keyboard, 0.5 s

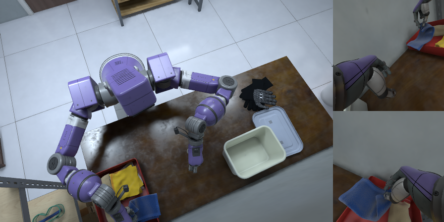R -153 1069 -95, 20 98 5, 35 -2 -94, 4, tips 16 39 123, 23 57 125, 6 59 125, -10 44 56. L 115 1056 138, 1 99 -10, -8 11 99, 44, tips 15 -17 124, 24 -76 125, 7 -76 125, -10 -40 66. Base. Camera 1200, 0 94 35, 100 0 0

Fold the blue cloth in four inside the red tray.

R> d1 f30 s2 k2 j4 x4
